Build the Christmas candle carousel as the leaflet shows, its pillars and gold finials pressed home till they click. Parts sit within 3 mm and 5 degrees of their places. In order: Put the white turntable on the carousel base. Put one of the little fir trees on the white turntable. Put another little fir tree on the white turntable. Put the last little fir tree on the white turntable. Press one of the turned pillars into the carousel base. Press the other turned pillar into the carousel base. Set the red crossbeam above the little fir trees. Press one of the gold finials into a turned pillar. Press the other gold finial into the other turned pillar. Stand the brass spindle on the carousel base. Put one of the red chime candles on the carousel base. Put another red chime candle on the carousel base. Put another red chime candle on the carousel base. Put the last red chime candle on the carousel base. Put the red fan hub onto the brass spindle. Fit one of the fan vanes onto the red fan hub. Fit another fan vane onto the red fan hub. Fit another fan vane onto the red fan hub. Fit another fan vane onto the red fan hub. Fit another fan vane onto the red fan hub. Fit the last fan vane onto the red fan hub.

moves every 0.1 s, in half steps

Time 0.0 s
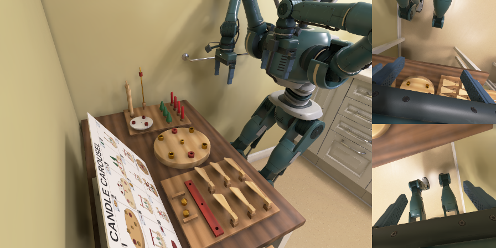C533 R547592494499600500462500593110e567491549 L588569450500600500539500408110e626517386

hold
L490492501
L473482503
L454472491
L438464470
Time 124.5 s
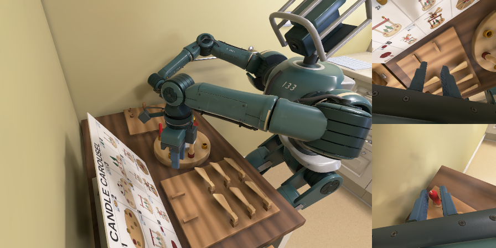C533 R486627518530566569592500460019e526559518 L500602359500600499533501595028e567548325

hold
hold
hold
R500490500500500500496
R500474500
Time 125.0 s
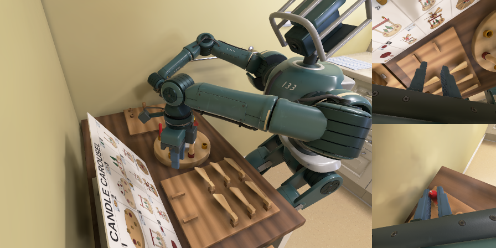C533 R486625518530565569592500460013e526559518 L500602359500600499533501595028e567548325

R508460500500498500500
R521452500500494500500
R533452492500486500500
R541454477500474500500
R543460461501466499500
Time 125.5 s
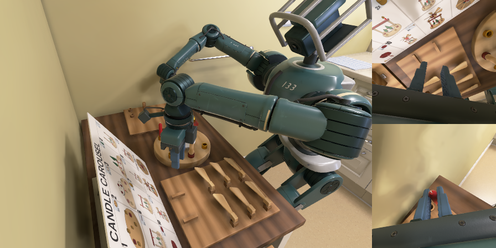C533 R494613515519566573597501474013e531550523 L500602359500600499533501595028e567548325

R541468453501464499500
R537478445500464497500
R533484441499464499500
R529488436500462500500e503474476
R529490434500462500500e499474469
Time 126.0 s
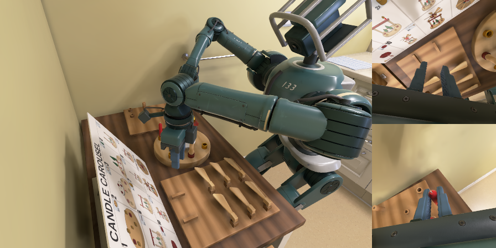C533 R503608499492565576600500510013e534542521 L500602359500600499533501595028e567548325

R528492432499464499500e497478467
R526496433499464499500
R525496432500464500500
R525496429500464500500e497480455
R525498429500462500500e506466441
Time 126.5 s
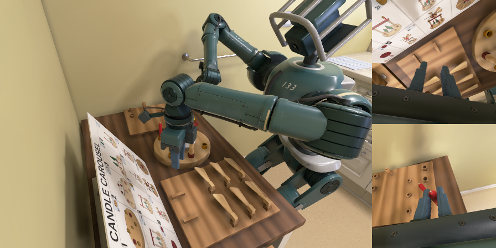C533 R511607480467565569590500543013e533537510 L500602359500600499533501595028e567548325

R523500430500462500500e507468439
R524502428499464499500e503480446
R524502428500464497500
R524502428500462500500
R522502426500462500500
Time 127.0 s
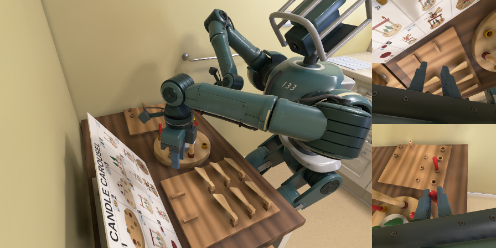C533 R517607461445564553569500572013e534532495 L500602359500600499533501595028e567548325

R521504425499462499500
R518504424499462499500
R518506424500464500500
R517506423500464500500
R515508421500462500500
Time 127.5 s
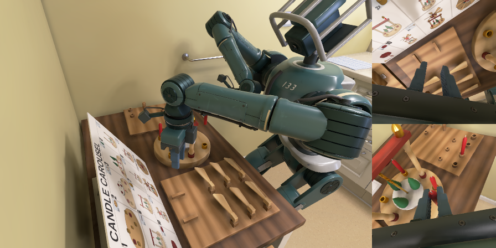C533 R522608440430565532540499591013e535532481 L500602359500600499533501595028e567548325

R513510421500462500500e506502456
R505516422500466500500e505506458
R494522422499472499500e499516457
R486528437499480499500
R483530464
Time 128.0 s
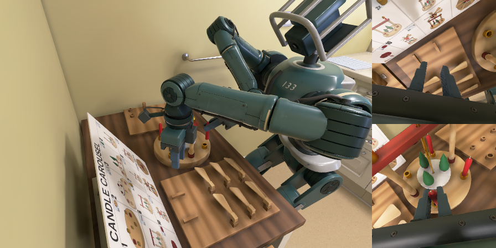C533 R522614421425565513516498599013e536535469 L500602359500600499533501595028e567547325

R487524485
hold
R499502501
R500500500500498500500
R500500500
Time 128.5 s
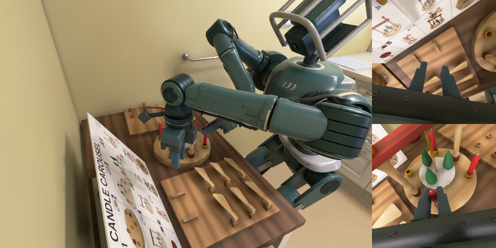C533 R520616420425565512515499599013e535537468 L500602359500600499533501595028e567547325

hold
R499502501
R499506501
R500510500
R501510499
R499508499
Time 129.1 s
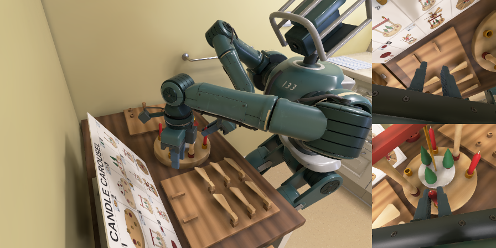C533 R520618420425565512515499599013e534538467 L500602359500600499533501595028e567547325

R500506500
R500506500
R500508500
R500510500
R500510500
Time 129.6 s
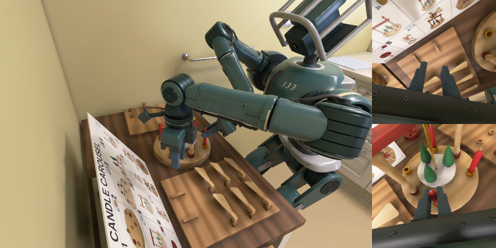C533 R520620420425565512515498599013e534540466 L500602359500600499533501595028e567547325

R500510500
R500510500
R500508500
R500506500
R500504500
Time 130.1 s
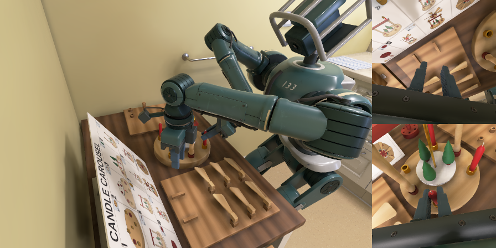C533 R520622420425565512515499599013e534541465 L500602359500600499533501595028e567547325

hold
R500502500
hold
hold
R500502500500500500511
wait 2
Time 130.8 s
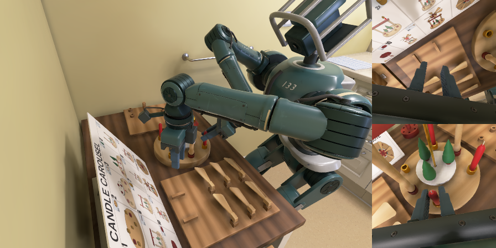C533 R520623420425565512515499599023e534541465 L500602359500600499533501595028e567547325

hold
R508492500
R524478497
R538466498500502500500
R549460507500506500500
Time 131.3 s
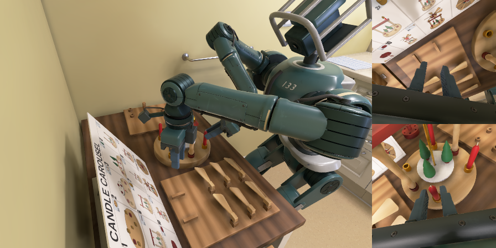C533 R525619419425565513516499599024e535539464 L500602359500600499533501595028e567547325

R550460520499516499500
R547464531500528497500
R540470539499536496506
R532474541499538496500e511482506
R523478544499538496500e522468510
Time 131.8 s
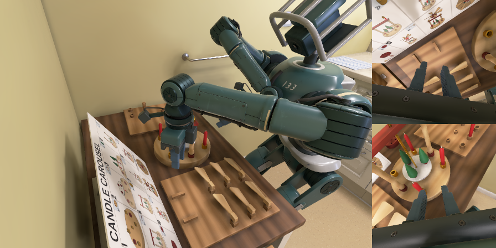C533 R537610428432567530539499592030e539534465 L500602359500600499533501595028e567547325

R518480543499538496500e520468517
R515480546497540497500e509478525
R509482549497540497500e513472529
R503486548497538497500e517468531
R500488548497538497500e507480537
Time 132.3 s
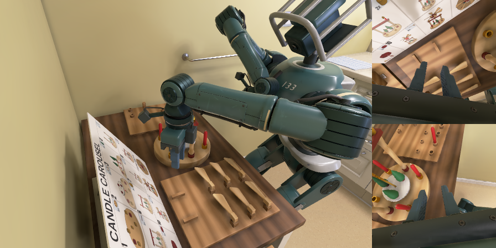C533 R540605441449570549570500572030e543526471 L500602359500600499533501595028e567547325

R496490549496538496500e495492542
R492490548496536496500
R489492545497536497500
R488494546497538497500
R486496545496538498500
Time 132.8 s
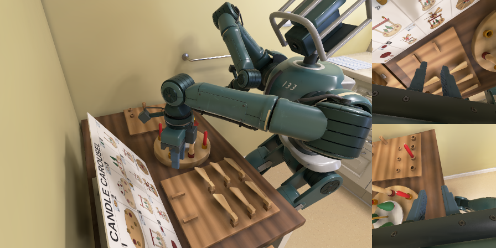C533 R538602453471574561590500543030e541525484 L500602359500600499533501595028e567547325

R484496544496538498500
R482496543497538500500
R481498539497536500500
R481500539494536500500e501504543
R478500539494538500500
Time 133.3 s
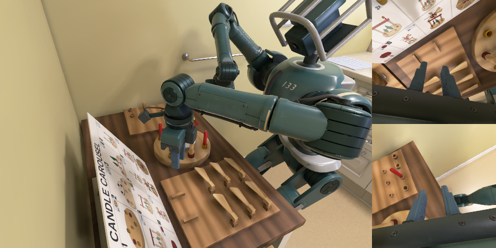C533 R533602465494577564600500509030e539526497 L500602359500600499533501595028e567547325

R478498539496538501500
R478500536496536501500
R478502536496536501500
R476502536496538501500
R474502534496538501500
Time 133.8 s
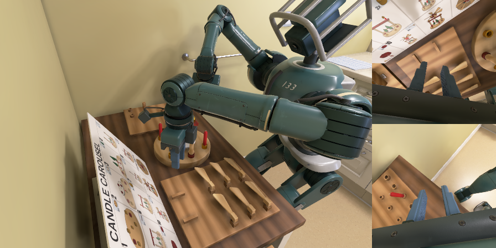C533 R527602475516580558597500474030e539529509 L500602359500600499533501595028e567547325

R474502534496536501500
R473504533497536503500
R474504531497538503500
R473504530497538503500
R470506530497536503500
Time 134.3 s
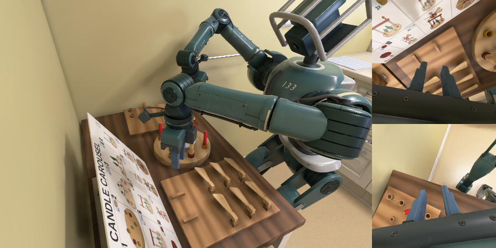C533 R520603483533582546581500442030e539534518 L500602359500600499533501595028e567547325

R469508528497536503500
R466510525497538503500
R465510524497538506500
R465512521497536506500
R464514519498536504500e491532519
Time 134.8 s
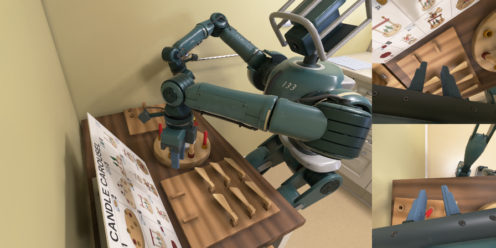C533 R510605490544585529556500417030e538539524 L500602359500600499533501595028e567547325

R462516515498536504500e486536518
R461518511498538504500
R460520506500538506500
R456526499500536506500e483532499
R452532492498532504500e476542495
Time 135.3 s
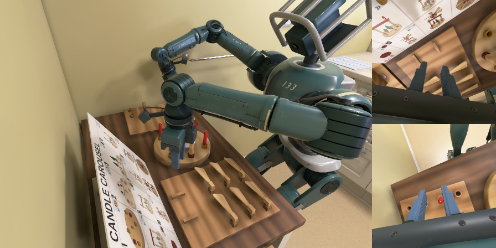C533 R499611492548587512524500403030e534547526 L500602359500600499533501595028e567547325

R454534488498526504500e472542487
R463530485500514503500
R477520486
R490510492
hold
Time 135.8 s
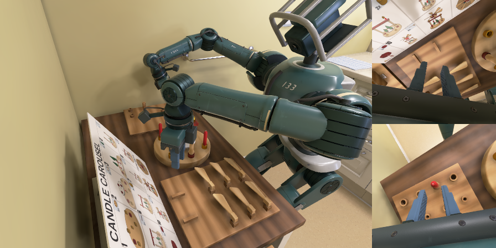C533 R491617489547588506512500401030e529554521 L500602359500600499533501595028e567548325

hold
R500498500500502500500
hold
hold
R508514500
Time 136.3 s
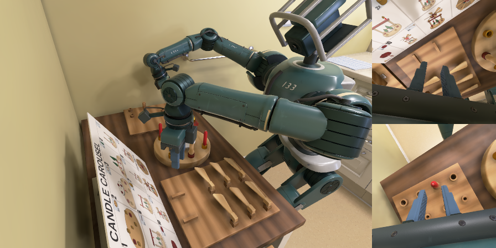C533 R491617489547588505511500401030e529554522 L500602359500600499533501595028e567548325

R517530501
R520538501
R520538501
R518534502e503524521
R515528502e505522520
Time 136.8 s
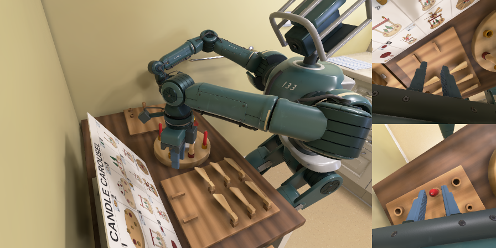C533 R496626489547588506511500401030e530558526 L500602359500600499533501595028e567547325

R510516502e502512511
R503504500
hold
R500500500500500500480
R500500500
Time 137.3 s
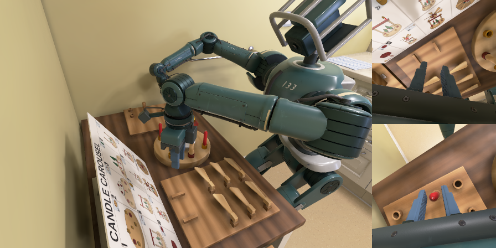C533 R497628490547588506511500401026e530559527 L500602359500600499533501595028e567547325

hold
hold
R500500500500500500495
hold
R500496500
R500482500
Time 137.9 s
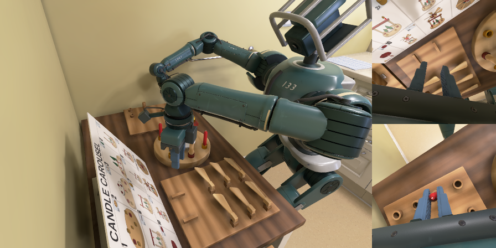C533 R497627490548588505511500401013e530559527 L500602359500600499533501595028e567547325

R497466500
R490450498
R482438495500504500500
R473424482500512500500
R466414466500520500500
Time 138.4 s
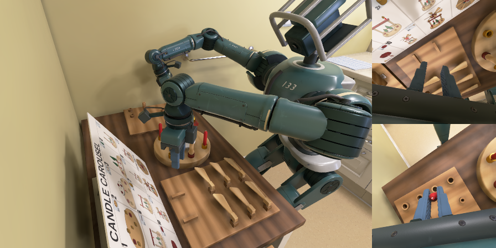C533 R493611487547588502505500400013e530554525 L500602359500600499533501595028e567547325

R466416444500522500500
R470426425500524500500
R475444409500524500500
R478458401500524500500e481488420
R483474394499524499500e484494417
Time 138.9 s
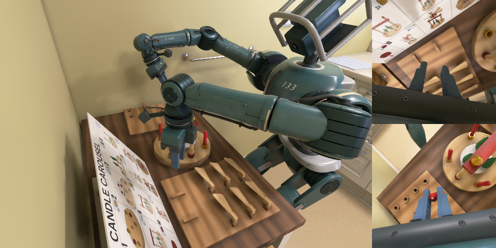C533 R486594464547588492483500402013e526550507 L500602359500600499533501595028e567548325

R486482389500524500500e486502419
R490492388500524500500
R493498388499524501500
R495506386499524501500
R497512387500524500500
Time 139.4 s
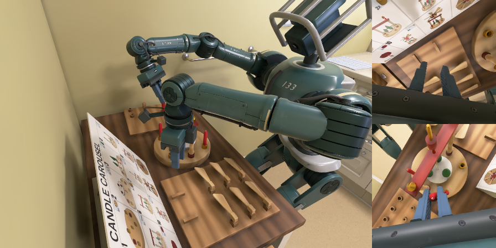C533 R484593433543588482461500408013e523552485 L500602359500600499533501595028e567547325

R503520390500524500500
R507528394499524501500
R512542400499524501500
R520556412500522500500
R529568434499520499500
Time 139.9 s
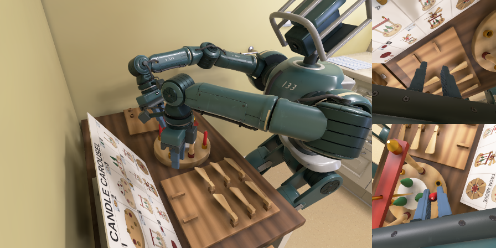C533 R488604407538588473442500418013e524559469 L500602359500600499533501595028e567547325

R533572456497516500500e493498522
R525562480e495500524
R514544495
R506524500
hold
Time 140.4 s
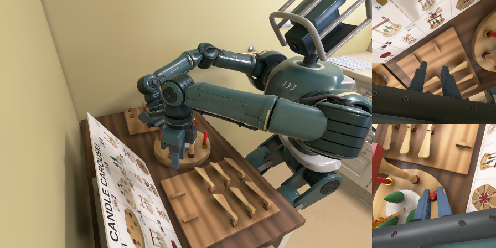C533 R492617403537588470438499422013e523560473 L500602359500600499533501595028e567547325

R501500501
hold
hold
hold
R499504501
R499510501
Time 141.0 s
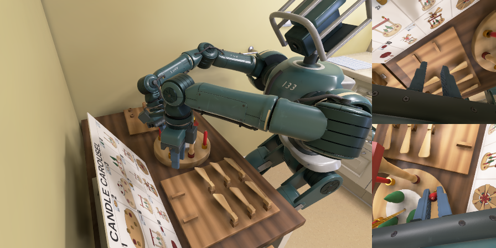C533 R492617403537588470438499421013e523560474 L500602359500600499533501595028e567547325

R499512499
R499510499
R500508500
R501506501
R500506500
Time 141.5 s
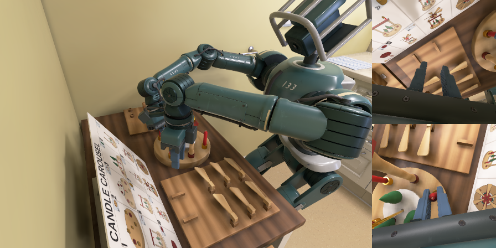C533 R492620403537588470438499421013e522561474 L500602359500600499533501595028e567547325

R500508500
R500512500
R500512500
R500510500
R500508500
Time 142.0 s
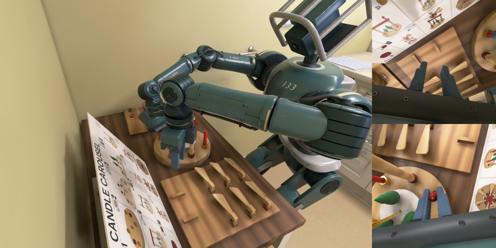C533 R492622403537588470438499421013e522563474 L500602359500600499533501595028e567547325

R500508500
R499508501
hold
hold
R500500500501500501511
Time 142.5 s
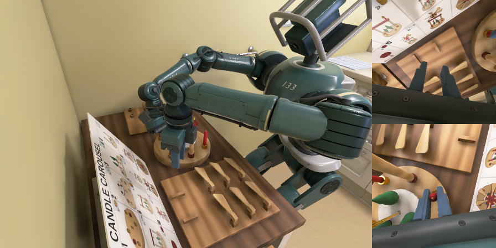C533 R492623403537588470438499421013e522563474 L500602359500600499533501595028e567547325

hold
hold
R500500500
R499498501
R491484505
R485466511
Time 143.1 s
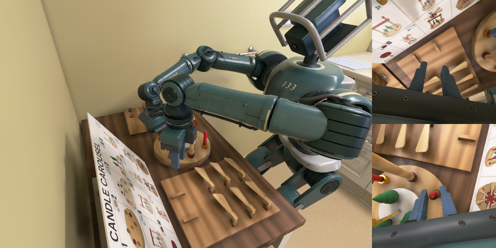C533 R491622403537588471438499421024e522563473 L500602359500600499533501595028e567547325

R484452515
R481444517
R484430518
R488416516
R490410525
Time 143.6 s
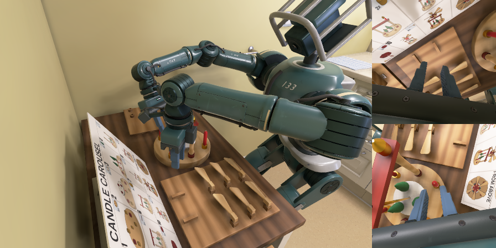C533 R487605408536588470438499421024e524557473 L500602359500600499533501595028e567547325

R489416539
R489436556
R489456572
R490478587
R491494597
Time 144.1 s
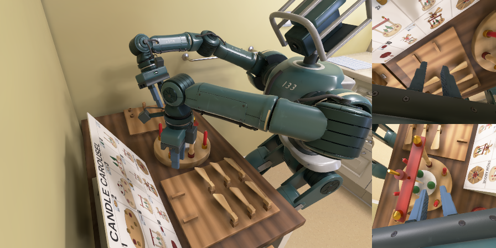C533 R484589424536588470438499421024e524549484 L500602359500600499533501595028e567547325

R491500600e506484575
R490500603501500499500
R492500602
R492500602
R492502596
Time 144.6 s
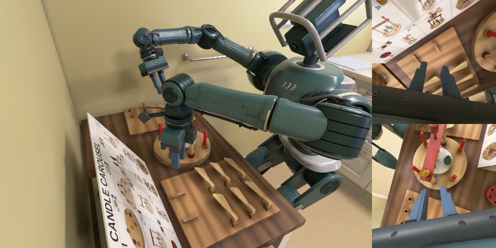C533 R482589452537588470438499422024e526547504 L500602359500600499533501595028e567548325

R494510589
R499526571
R506538546
R509542522
R510536505
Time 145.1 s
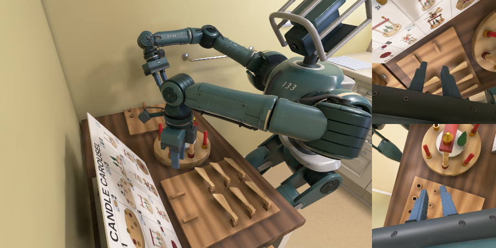C533 R482596468537588470438500421024e529550517 L500602359500600499533501595028e567548325

R504522499
R501506499
hold
hold
R500500500 B500499501
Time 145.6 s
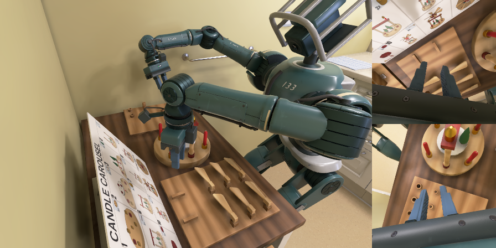C533 R483599468537588471438500421024e529551518 L500602359500600499533501595028e567548325

B503495510
B507488526
R497500500499500499500 B512481543
B515475555
R500502500 B517472561
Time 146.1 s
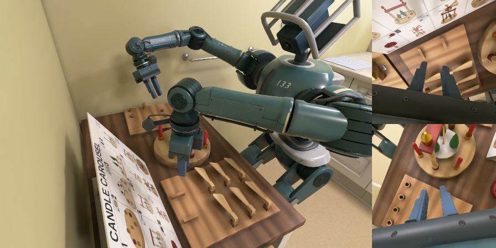C533 R472599456542588476450500414024e514551513 L505602351500600499519501598028e574548327

B517472560
B515475554
B511481542
B506489525
hold
